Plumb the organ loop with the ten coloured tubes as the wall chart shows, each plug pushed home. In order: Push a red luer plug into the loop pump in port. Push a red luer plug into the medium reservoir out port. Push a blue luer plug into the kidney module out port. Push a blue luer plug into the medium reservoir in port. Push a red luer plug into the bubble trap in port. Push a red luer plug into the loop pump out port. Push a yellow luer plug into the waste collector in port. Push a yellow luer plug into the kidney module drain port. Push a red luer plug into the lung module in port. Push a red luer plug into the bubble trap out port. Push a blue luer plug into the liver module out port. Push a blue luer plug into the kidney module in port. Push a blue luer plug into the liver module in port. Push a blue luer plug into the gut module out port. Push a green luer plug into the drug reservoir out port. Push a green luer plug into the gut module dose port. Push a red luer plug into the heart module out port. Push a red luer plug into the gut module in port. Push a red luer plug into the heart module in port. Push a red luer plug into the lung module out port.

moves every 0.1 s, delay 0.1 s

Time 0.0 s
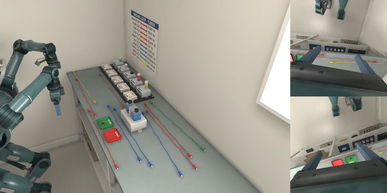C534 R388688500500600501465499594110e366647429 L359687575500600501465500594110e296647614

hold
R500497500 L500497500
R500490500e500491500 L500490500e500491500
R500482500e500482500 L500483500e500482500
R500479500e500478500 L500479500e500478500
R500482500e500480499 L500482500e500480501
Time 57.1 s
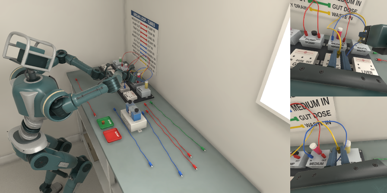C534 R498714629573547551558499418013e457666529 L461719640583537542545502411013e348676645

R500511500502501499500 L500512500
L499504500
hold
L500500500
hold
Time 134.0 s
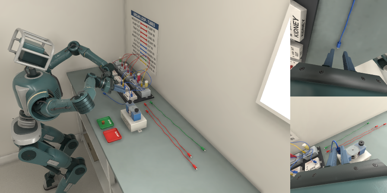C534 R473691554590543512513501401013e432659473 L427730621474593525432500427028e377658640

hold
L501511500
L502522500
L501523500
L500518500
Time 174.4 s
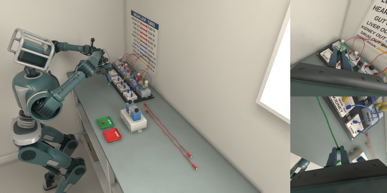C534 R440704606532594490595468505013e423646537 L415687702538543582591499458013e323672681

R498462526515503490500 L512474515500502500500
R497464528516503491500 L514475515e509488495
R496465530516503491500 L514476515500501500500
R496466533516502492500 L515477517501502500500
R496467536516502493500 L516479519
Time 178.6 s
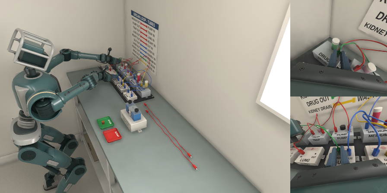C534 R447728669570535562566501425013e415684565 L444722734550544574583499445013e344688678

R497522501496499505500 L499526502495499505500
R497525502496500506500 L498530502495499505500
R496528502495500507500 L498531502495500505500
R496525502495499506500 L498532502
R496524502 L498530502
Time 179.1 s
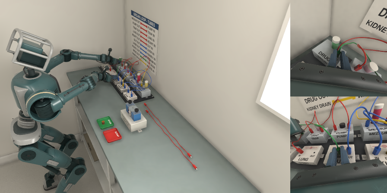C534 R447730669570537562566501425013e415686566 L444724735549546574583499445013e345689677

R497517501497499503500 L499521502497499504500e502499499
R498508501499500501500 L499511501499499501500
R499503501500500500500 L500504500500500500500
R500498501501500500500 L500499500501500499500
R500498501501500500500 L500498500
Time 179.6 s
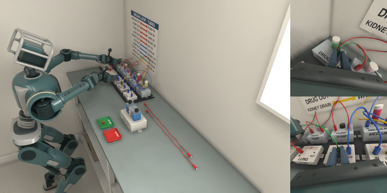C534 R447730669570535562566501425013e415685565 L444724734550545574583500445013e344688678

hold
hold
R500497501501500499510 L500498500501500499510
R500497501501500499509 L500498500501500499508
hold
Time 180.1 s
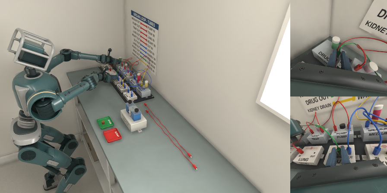C534 R447730669570535562566501425020e415685565 L444723734550543575583499445020e344688678

R500501500
R495499495 L497498495
R486494487 L490492486
R480486481496498501500 L487488481499502503500
R479480476490494502500e512465482 L488488483497505508500
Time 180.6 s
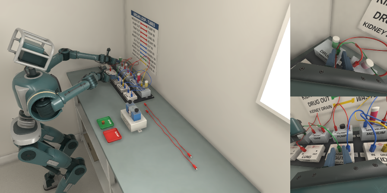C534 R443728666570535562566501425022e417683564 L441721730550544575583500444021e341687679

R482476472486492502507e513460476 L490488486496508512507
R487475468485491503500e513460471 L491488488496510514500
R492477465484491503500 L492487491496510514500
R495481462484491503500 L492487492496509514500
R496484460484491504500 L490486493496509514500
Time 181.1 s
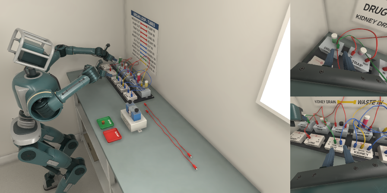C534 R435715649558554561577486438029e424663550 L436714723549561563571513431028e335680680

R497485458484491504500 L490486493495510513500
R498487457484491503500 L489487493495510513500
R499489456484491503500 L487488494496510514500
R499491455484491503500 L486488494496510514500
R499492454484491503500 L485489495496509514500
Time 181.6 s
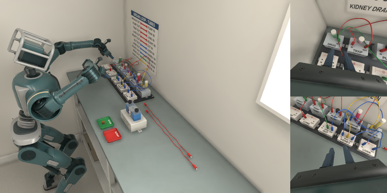C534 R434708625545573551587475458029e430651529 L429707719541578548552523418028e333674679

R500494454483491504500e503491466 L484489495496509514500
R501495454483491504500 L483491495496510514500e502488496
R501495454484491504500 L482491496495510514500
R501495453484490503500 L481493497495510514500
R502496453484490503500 L480495496496510514500
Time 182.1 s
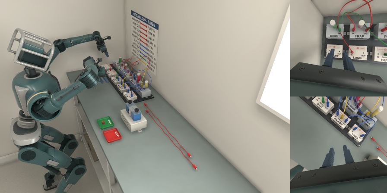C534 R434704600533588534594471482029e432647511 L420701717527590533529525408028e335669678

R501497453484491504500 L479495497496509513500
R501498452483491504500 L478496498496509513500
R502498452483491503500 L478498498496510514500
R502498452484491503500e497500475 L478499498496510514500
R502498452484491503500e496500475 L478499498496509514500
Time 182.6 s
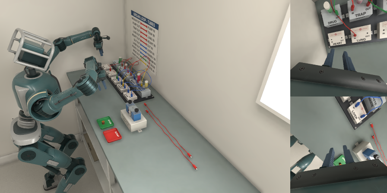C534 R434703574525596511596474508029e433648495 L408699715508597522505522403028e336666676

R503499452484491503500e497503477 L478500499496509514500
R503499452484491504500e497505478 L478501499496509514500
R503499452484491504500e496505478 L478502499496509514500
R503500452484491503500 L477503499496510514500
R504500452483491503500 L478504500495510514500
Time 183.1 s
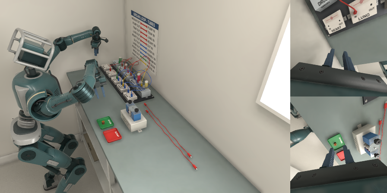C534 R436702548519597487594485530029e431650482 L396700714485598515482512402028e338665675

R504500452483491503500e489499479 L478504500495509514500e502497498
R503500458486492503500e486494481 L481504500496508512500e500495498
R502500469490494502500e488494486 L486503500498506509500
R501501482493497501500e493495493 L492502500499504505500
R501500493e497497498
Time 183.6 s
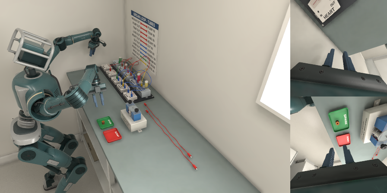C534 R438702527519592466589499545029e425650471 L386702714467594512467500406028e338664675

L499500501500500501500
R500500500500500500500
hold
B500498496
B501492485
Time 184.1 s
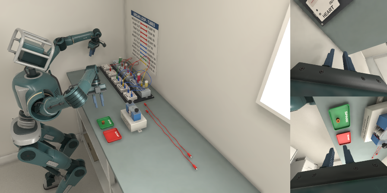C534 R438702526519592464589500546029e425649470 L386702714466593512466500406028e338664675

B503485469
L501499498500500500500 B504478454
B504472444
B504469438
B504468436
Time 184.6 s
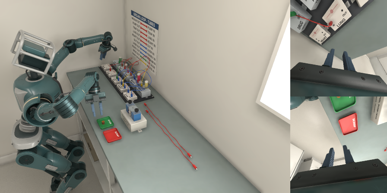C534 R439702500513592462595500531029e419649451 L417702694468593517452499412028e360664665

B504470439
B504474446
B503480457
L500501501 B502487472
B501494488
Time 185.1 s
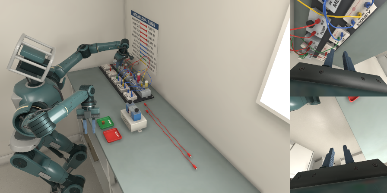C534 R435703467505592461599499511029e404649421 L452702661472593523435499424028e392664643

B502496490
B506491478
B510483461
B514476447
B516472438
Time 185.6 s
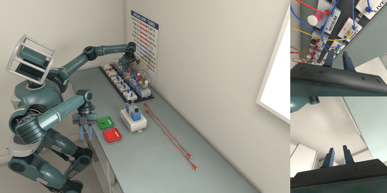C534 R433702453501592460600499502029e398649411 L468702645475593525428499430028e405664634

B517471434
B516472435
B514474442
B511479453
B508487469
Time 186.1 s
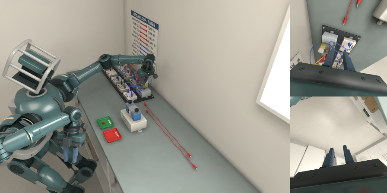C534 R422703419492592461598500478029e378649387 L502702597481593531414499449028e438664601

B504494486
hold
hold
hold
hold
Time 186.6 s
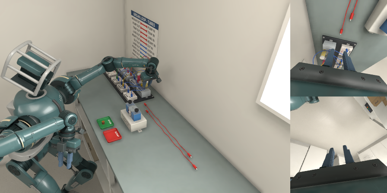C534 R420702414490592461597499475029e373649381 L506702589482593531412499453028e445664592

hold
hold
L499511499
L498523499
L499533500
L499539500
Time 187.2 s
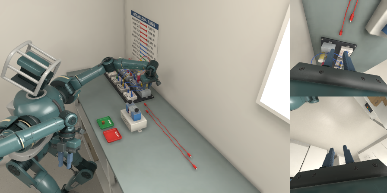C534 R420702414490592461597499475029e373649381 L506708589483593532412500453028e445666593

L499542499
L500541500
L500532500
L500522500
L500511500
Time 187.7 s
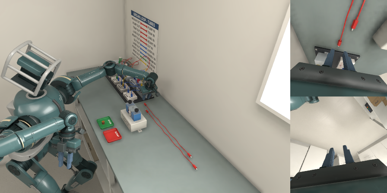C534 R420702414490592461597499475029e373649381 L506729588482593532412499453028e445674597

hold
hold
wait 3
L500500501
hold
hold
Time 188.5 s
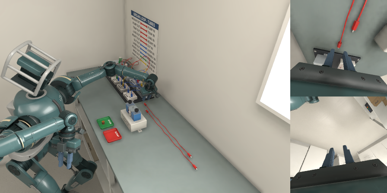C534 R420702414490592461597499475029e373649381 L506730589483593532412500453028e445676597

hold
L500511499
L501521498500500499500
L501522498
L500518499
L500515500
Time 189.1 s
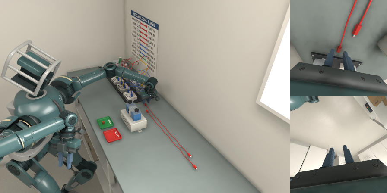C534 R420702414490592461597500475029e373649381 L506737588483593532412500453028e446678597

L500512500
L500507500
hold
hold
L500503500500500500472
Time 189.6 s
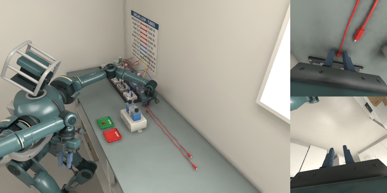C534 R419702414490592461597499475029e373649381 L506741588484593532412501453028e446680597

hold
hold
hold
hold
hold
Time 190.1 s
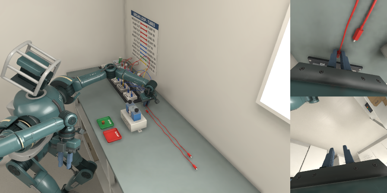C534 R419702414490592461597499475029e373649381 L506741588483593532412500453013e446680597

L500489500499499498500
L499474500498498496500
L496459498495496493500e486481514
L492451495493495491500
L490448494493494490500
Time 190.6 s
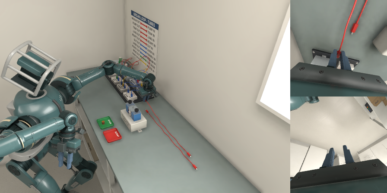C534 R420702414490592461597500474029e373649381 L505729587490596526414505449013e443676601

L489448495492494489500
L488448494492494489500
L488449494492494490500
L488449493492494490500
L488448493492494489500
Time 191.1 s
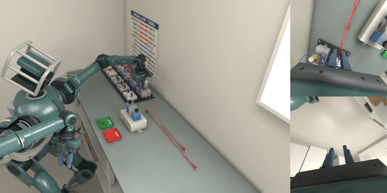C534 R420702414490592461597500474029e373649381 L498700584509599511423514438013e431669611

L487448493493494489500e487488506
L487449492493494490500e488486504
L487449492492493490500
L488449491492494489500
L488448491492494489500
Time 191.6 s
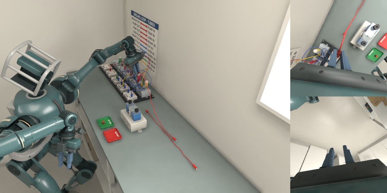C534 R420702414490592461597500475029e373649381 L491671580529596499434519427013e425663614

L487448490492494489500
L487448488493494489500
L487449487493494489500e493479492
L488449485492494489500
L488449484492494489500
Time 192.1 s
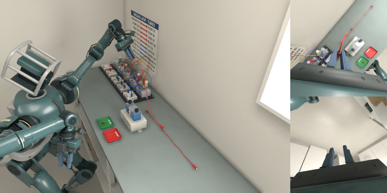C534 R420703414490592461597500474029e373649381 L484643574549587491448520417013e421654611

L488450482492494489500
L488451479492494489500
L488452476493494489500
L489453472493494489500e491475480
L491457467492494488500
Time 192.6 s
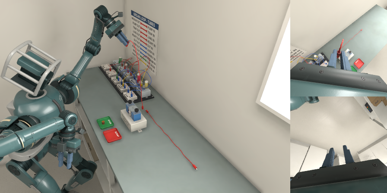C534 R420702414490592461597499475029e373649381 L477616562567573486462517409013e419641603

L492460463492494488500
L494465459492494489500
L496470455492494489500
L498476455493494489500
L499482458494495490500
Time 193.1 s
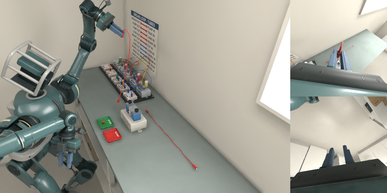C534 R420702414490592461597499475029e373649381 L473596540582555485476510403013e416629589

L500487462494496491500
L501490465494496492500
L501492469495496494500
L501494472496497495500
L501495477497498495500
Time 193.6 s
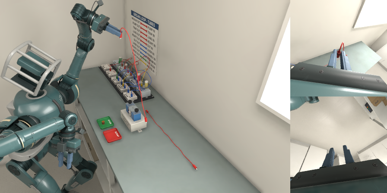C534 R420702414490592461597499475029e373649381 L474590520591541488485503401013e415624577

L501496482498498496500e496495490
L501498487498498497500e496496492
L500498491498499498500
L500499495
L500500498500500499500
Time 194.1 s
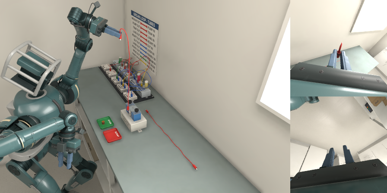C534 R420702414490592461597500475029e373649381 L474588512593535489488499401013e414622571

L500500500
hold
hold
hold
hold
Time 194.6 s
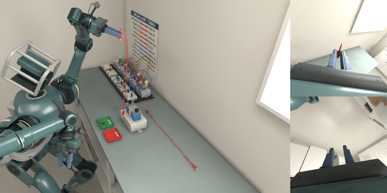C534 R420702414490592461597499475029e373649381 L474588512593534489489500401013e414622571

hold
hold
B499502507
B497505521
B495508538
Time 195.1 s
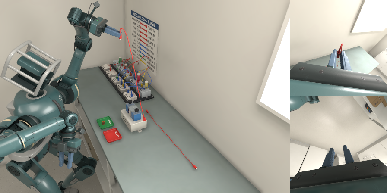C534 R421703415491592461597500476029e374649382 L474588514594534491490500400013e414622572

B493510552
B491512562
B490513566
B491512565
B492511558
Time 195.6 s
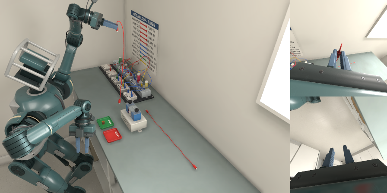C534 R435702439499592460600500497029e394649394 L465588547593534511512499401013e396622588

B494509546
B496506531
B498503515
B499502510
B499504520
